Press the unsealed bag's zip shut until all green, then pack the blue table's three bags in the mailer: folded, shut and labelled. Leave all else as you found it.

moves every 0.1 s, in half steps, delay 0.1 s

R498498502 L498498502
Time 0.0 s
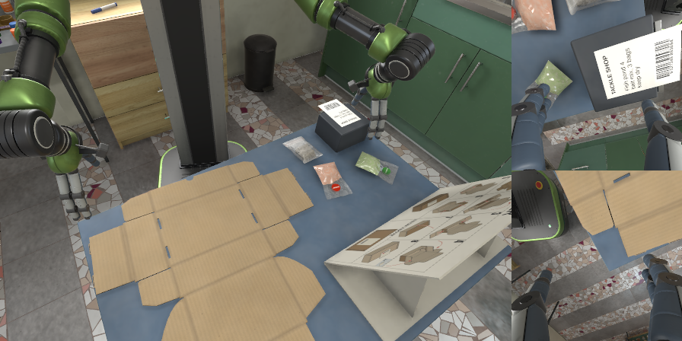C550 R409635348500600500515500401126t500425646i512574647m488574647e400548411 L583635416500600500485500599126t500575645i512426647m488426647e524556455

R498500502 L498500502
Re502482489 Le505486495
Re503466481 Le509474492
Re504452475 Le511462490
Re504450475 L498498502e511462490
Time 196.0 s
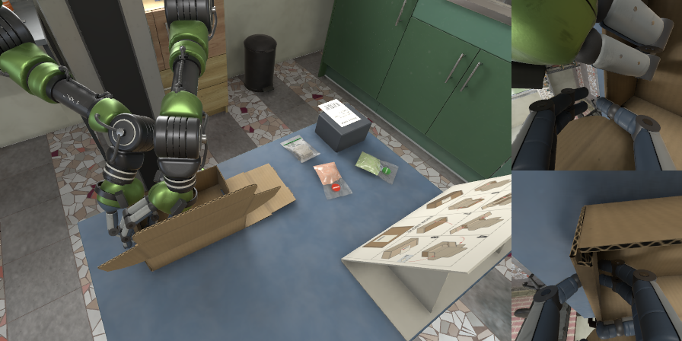C550 R440652327521591464587499549005t500487645i512509644m488508643e371574393 L446637317438560449562577515010t500507640i512480647m488480647e464570426

R501514504i500499500 L499540508t500529509
R501514504501502504500 L497542509t500535510
Rm500494498 L497540509t500540511
Lt500546512
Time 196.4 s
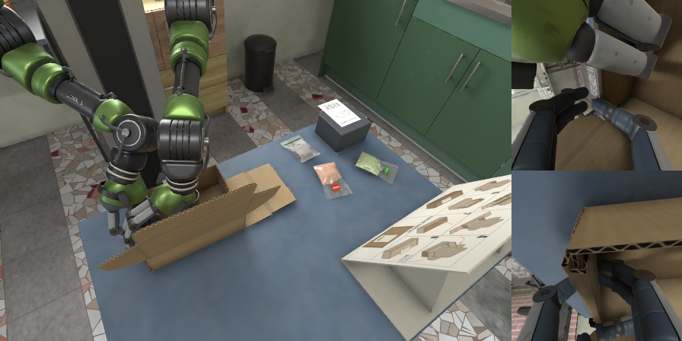C550 R440653328519591463587501548005t500486645i512509644m488507642e373574393 L446639317438559449562577515004t500501637i512480647m488480647e464569425

Lt500551512
L493532507t500553511
L491508506
L488482504
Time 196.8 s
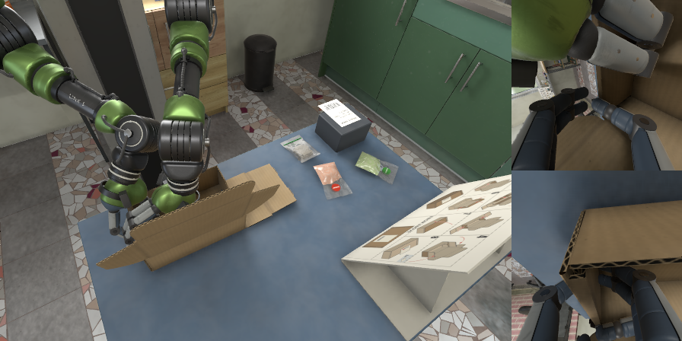C550 R440653328518591463588502548005t500486645i512509644m488507643e373574393 L446639317438559449561578514005t500502638i512480647m488480647e464569425

L488462502
Rm500494498 L490462502
Rt500511496i500498499m500493497 L496476501
Rt500510497
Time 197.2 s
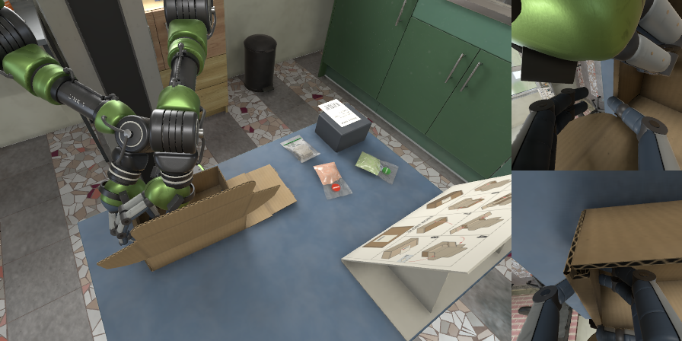C550 R440653328518591463588502548005t500486645i512509644m488508643e373574393 L444632317438560450562577515031t500528647i512480647m488480647e464570427

Lt500518500
Lt500513500
Lt500484499
Lt500474498
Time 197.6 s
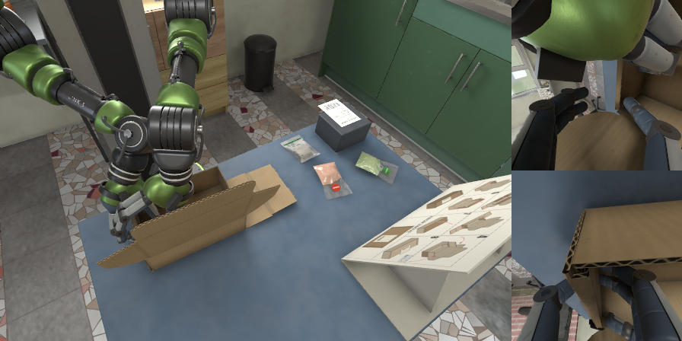C550 R440653328518591463588502548005t500486645i512509644m488508643e373574393 L444632317438560450562577516053t500550648i512480647m488480647e464570427

Lt500476498
Lt500487498
Lt500494499
Rt500505498i500499499m500496499 L507496505t500497499i500501500m500501500
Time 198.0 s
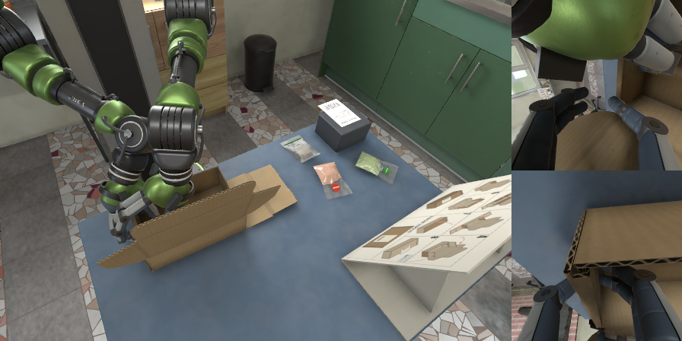C550 R440653328518591463588502548005t500487645i512509644m488508643e373574393 L444631317438560450562577516027t500524646i512480647m488480647e464570427

R498502500504500497500t500499500i500499500m500499500 L520486513t500492497i500506498m500506498
R498500500505500495500t500498500i500501500m500501500 L534478521t500498500i500501500m500501500
R496498501505500495500t500498500i500503500m500503500 L542472524t500492497i500505498m500505498
R496496501505500495500t500497500i500505500m500504500 L543472526t500502501i500499501m500499501
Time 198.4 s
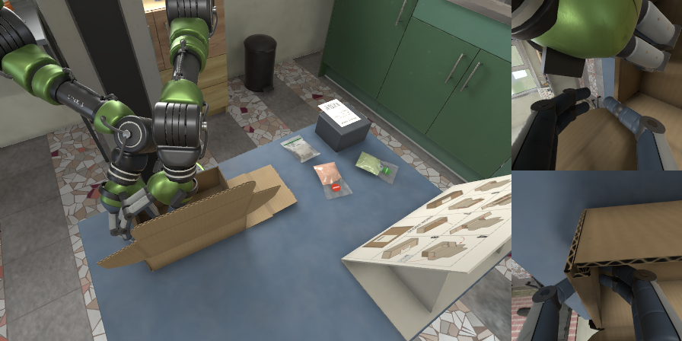C550 R440653328519591464587501548007t500485645i512509644m488509643e372574393 L447630318438560450562577516018t500518644i512483646m488483646e464571429

R496494501503500495500t500493500i500508501m500508501 L543472526t500502501
R496494501503500495500i500508502m500510503 L534478521
Ri500507502 L520486513
Rm500505502 L509494507
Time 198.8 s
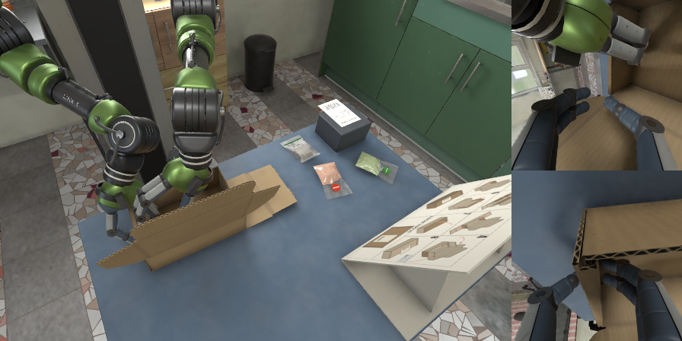C550 R440653328522592466587497548020t500479645i512517645m488516644e371574394 L454625322438560450562577516020t500519645i512482647m488482647e465571433

Ri500503501m500503501
hold
hold
Ri500501500 L537496539
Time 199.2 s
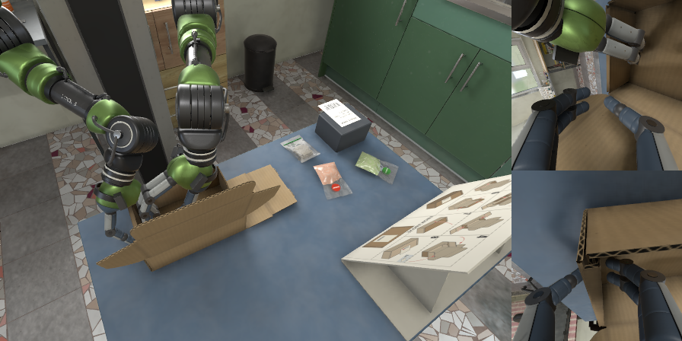C550 R440652328522592467587496548027t500477645i512521647m488521646e371574394 L456624323438560450562577516020t500519646i512482647m488482647e466572433

R500492500t500495500i500505500m500505500 L575494577
R500460502504498497500t500494500i500507500m500507500 L609492610
R503424504509496494500 L618494617502500500500
R503396504513492492500i500503500 L621496612506500497500
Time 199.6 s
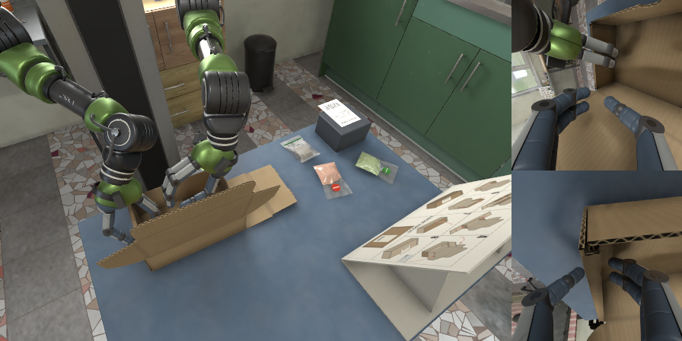C550 R440649327523592468587495549036t500473645i512526647m488526646e370574394 L468624335438560450562577516020t500519646i512482647m488482647e466573441

R502392502513486494500t500496500i500504500m500504500 L623500606511500494500
R509412503510470498500t500492500i500508500m500508500 L629506597517500493500
R515440506507450505500 L634512590523500490500
R524466510502430512500 L639516583529500489500
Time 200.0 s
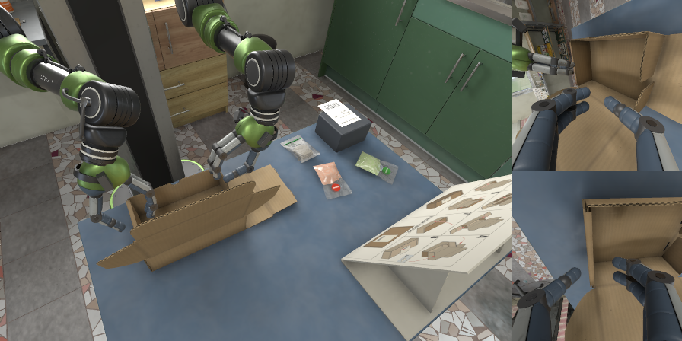C550 R441633328529593478581489557048t500467645i512532647m488532646e367574396 L489624352439565454564574520020t500519646i512482647m488482647e466574448

R528482512498416514500 L640522579532500487500
R531490515496408515500 L635530573532500487500
R531492515496406515500 L622544567528500487500
R531494513497406517500 L596572553521500491500
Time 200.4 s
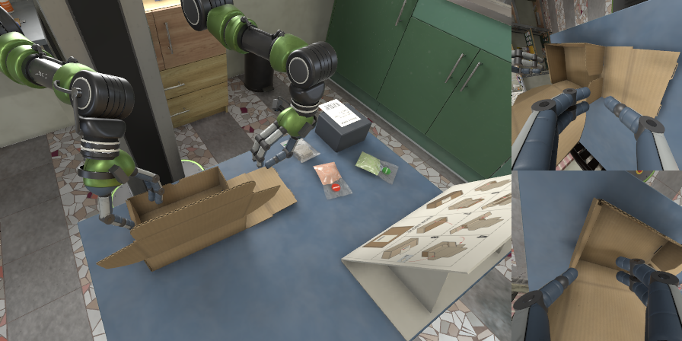C550 R446629330528596492546494589055t500464645i512535647m488535646e365574397 L512628366444575466568566532020t500519646i512482647m488482647e471573443

R531496513497408517500 L569596537513500494500
R528510512496416515500 L542594522507500495500
R524530510498428511500 L522572513
R515566508497450509500 L509540507
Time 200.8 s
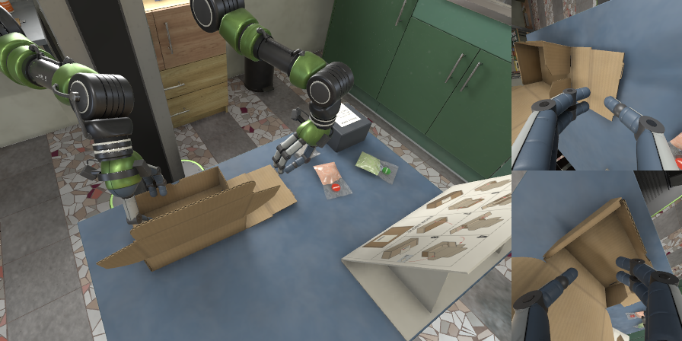C550 R451630333520598503496498600055t500464645i512535647m488535646e367574396 L524643372446579472570561537020t500519646i512482647m488482647e478571439

R507594507499468504500
R501616504
R498618502
R498600502
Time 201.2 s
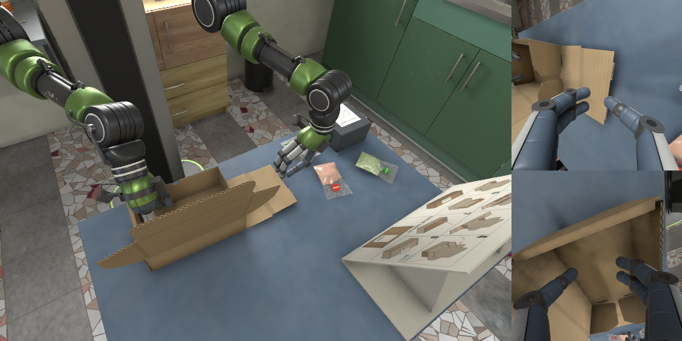C550 R453646334516598506477498597055t500464645i512535647m488535646e369574395 L525646372447580472570560537020t500519646i512482647m488482647e479571438

R498572502
R498540502
R496524503
R496524503500500500500t500499501
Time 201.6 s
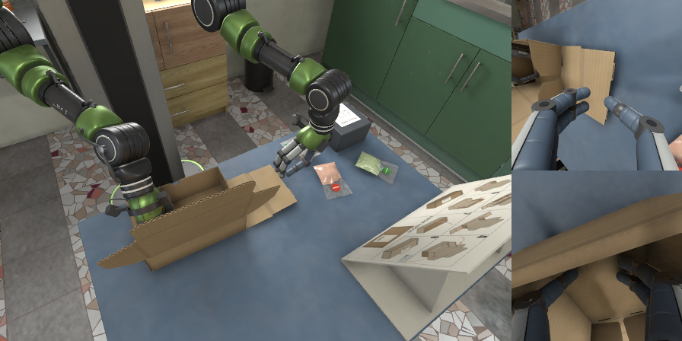C550 R453655333517598506477498597055t500464645i512537645m488535646e372574393 L524646373447580472571560537020t500519646i512482647m488482647e479571438

Rt500499501i500498502
R496524503
Rt500498502i500497503
Rt500497502 L500500498
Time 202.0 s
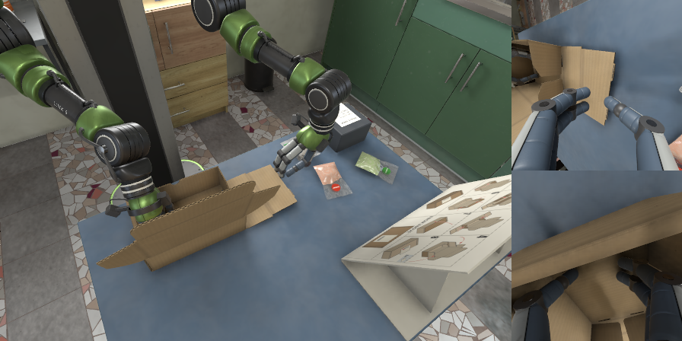C550 R453655333516599506477498597055t500465645i512538645m488535646e372574393 L524646373447580472571560537020t500519646i512482647m488482647e479571438

Ri500496503
hold
R497526505t500496501
Ri500496503 L501502496
Rt500496501i500495503
Rt500496501
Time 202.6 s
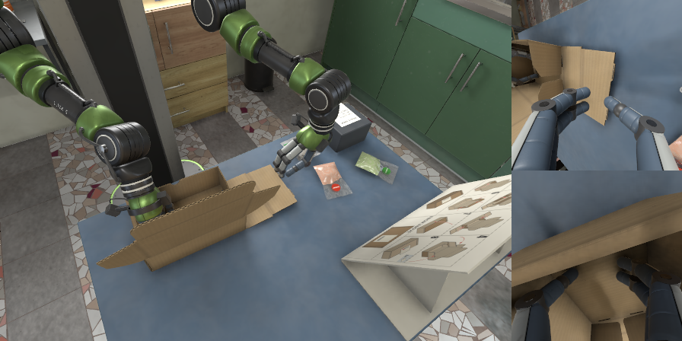C550 R453655333516599506477498597055t500464646i512537646m488535646e372574393 L524646373447580472571560537020t500519646i512482647m488482647e479571438

Rt500496501
hold
Rt500496501
hold
L499508496503500493500t500504500i500496500m500496500
L497520494509498482500
L492534491516498473500
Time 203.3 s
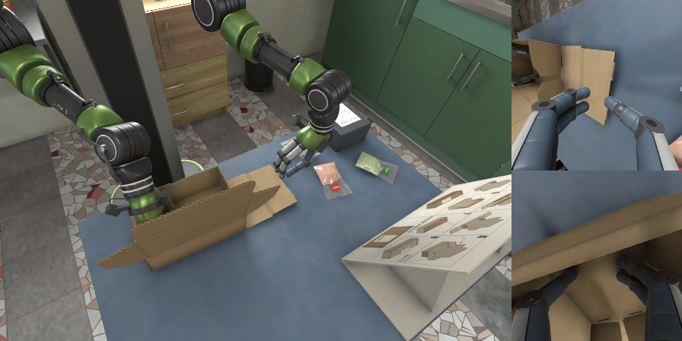C550 R453655334516599506477498597055t500464646i512536647m488535646e372574392 L524647372447580472571560538022t500520646i512482647m488482647e480571438

Rt500495501 L491540491521498466500i500498500m500498500
Ri500496502 L488536490517500469500
Rt500495500 L484526488513500478500
L482514487
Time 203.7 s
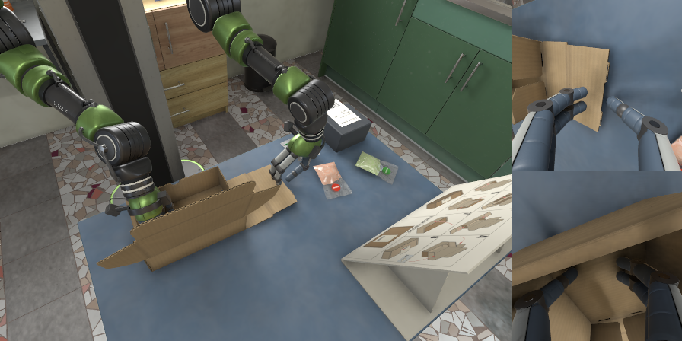C550 R453655334516599506477498597055t500464646i512536647m488535646e372574392 L523653372462590480579543543028t500523646i512478647m488478647e476571437

L482506489
Ri500496502 L487498492497500505500
L493486495491500518500
Rt500496501 L497476496485500531500
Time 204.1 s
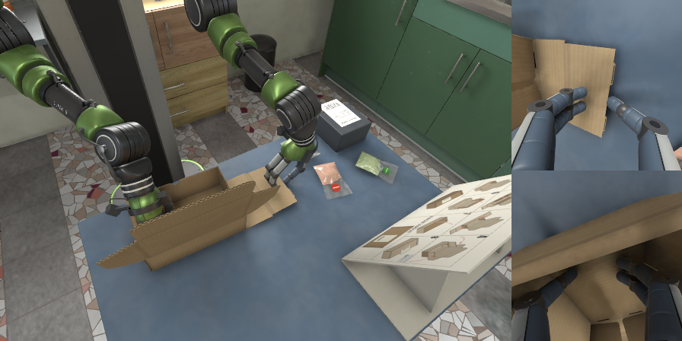C550 R453655334515599507477497597055t500463645i512535646m488535646e372574392 L521654370467593482581538544029t500524645i512478647m488478647e475572437

L500466498480500538500
L499462496478500540500t500496499
L495462495478500542500t500494499
Ri500497502 L491462493480500540500
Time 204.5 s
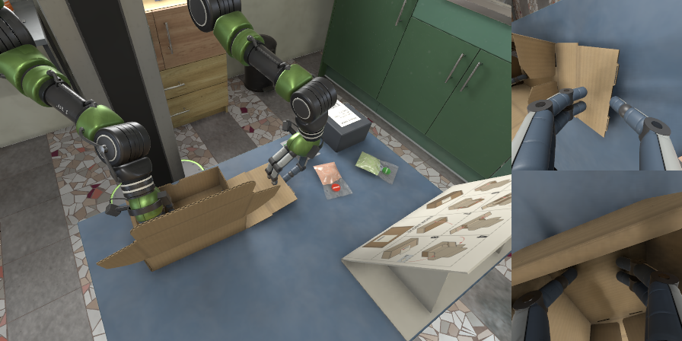C550 R453655334515599506477497597055t500463645i512535646m488535646e372574392 L520649370451583473573556540032t500527646i512478647m488478647e477571438

L489464492481500535500t500495499
L488464490486500527500
L482468489491500518500
L475466484497502507500
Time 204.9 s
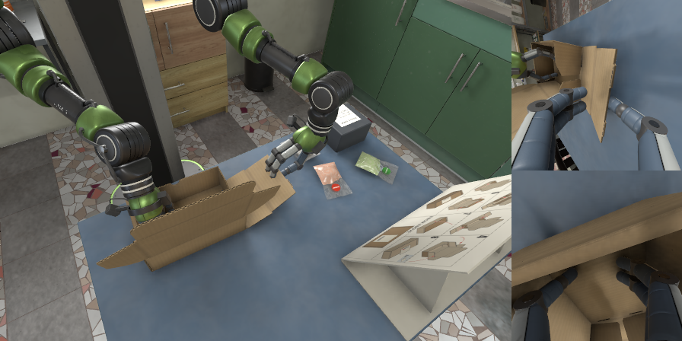C550 R453655334516599506477497597055t500463645i512536646m488535646e372574392 L518642369436568465560573533027t500522645i512478647m488478647e481571437

L464462479502500498500t500499500
L457456474504500489500
Rt500496502 L451452473503500483500
L447452472501500480500t500500501
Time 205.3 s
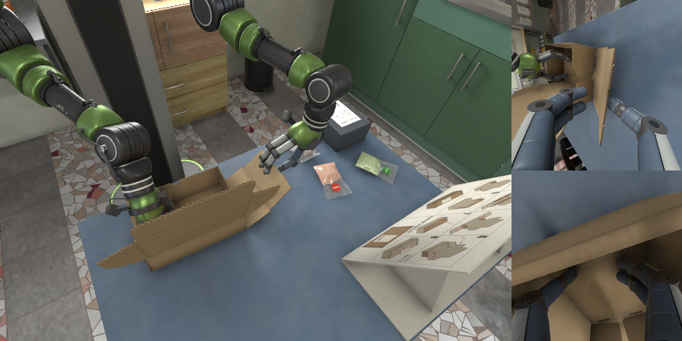C550 R453655334515599506477497597055t500463645i512536646m488535646e372574392 L513636366435567465559574532027t500522645i512478647m488478647e478571439

L443452471496500476500
L441458471492498477500
Rt500495501 L438464469490498477500t500500499
L436470468491498479500
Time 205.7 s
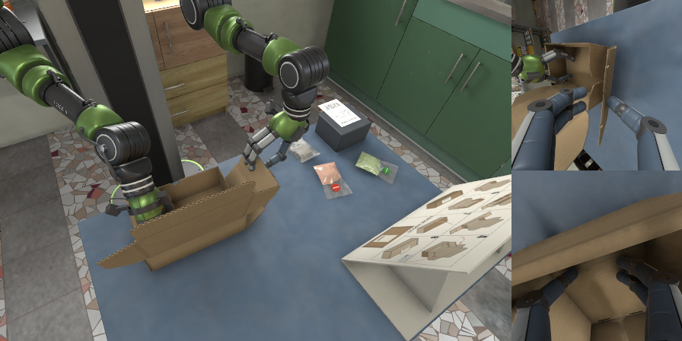C550 R453655334516599506477498597055t500464646i512536647m488535646e372574393 L504628362445575464569565532028t500523646i512478647m488478647e470573444

L434474466493498481500
Rt500495500 L433480464493498483500
L431488465493498485500
L433498462494500489500
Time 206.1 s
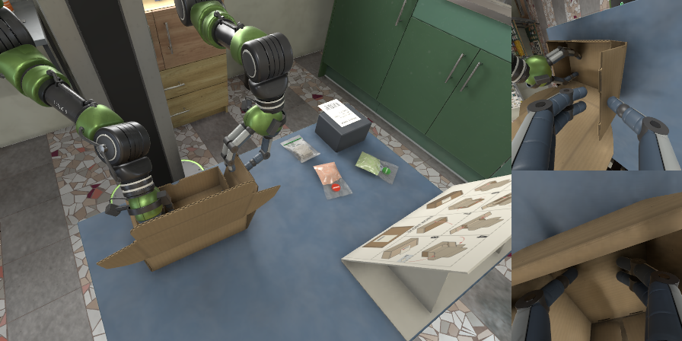C550 R453655334516599506477498597055t500464646i512536647m488535646e372574393 L493623356455580460576558530029t500524645i512478647m488478647e465574449

L433510464495500493500
L437518464
L440524465
L453522471t500499500i500499500m500499500
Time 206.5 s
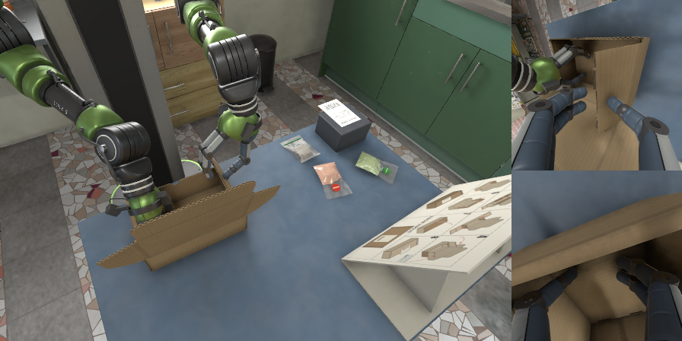C550 R453655334516599506477497597055t500463645i512535646m488535646e372574392 L482624351460581457579554529029t500524645i512478647m488478647e463574451

L471514482
L502500500
L535482515499500504500
L564470530497502507500t500505500i500495500m500495500
